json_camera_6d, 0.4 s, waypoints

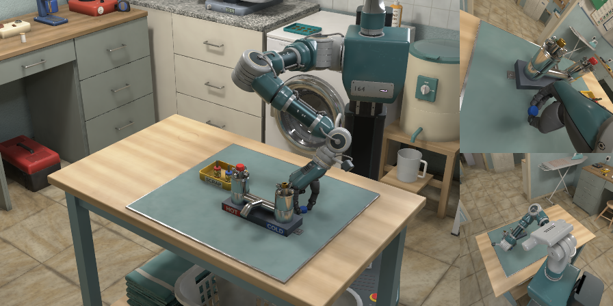R 214 157 1789, 2 88 47, -96 15 -23, 18, tips 15 30 125, 24 63 126, 6 63 125, -10 40 61, -21 39 55. Base. Camera 1001, -1 -88 -47
{"arm": {"position": [0.214, 0.157, 1.789], "rotation": [0.274, 0.449, -0.851, -0.961, 0.146, -0.233], "gripper": 0.018, "thumb": [0.015, 0.030, 0.125], "index": [0.024, 0.063, 0.126], "middle": [0.006, 0.063, 0.125], "ring": [-0.010, 0.040, 0.061], "little": [-0.021, 0.039, 0.055]}, "base": [0.000, 0.000, 0.000]}

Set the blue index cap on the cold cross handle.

{"arm": {"position": [0.213, 0.129, 1.774], "rotation": [0.262, 0.452, -0.853, -0.965, 0.141, -0.221], "gripper": 0.003, "thumb": [0.016, 0.037, 0.123], "index": [0.023, 0.058, 0.125], "middle": [0.006, 0.061, 0.124], "ring": [-0.010, 0.041, 0.059], "little": [-0.021, 0.041, 0.052]}, "base": [0.000, 0.000, 0.000]}
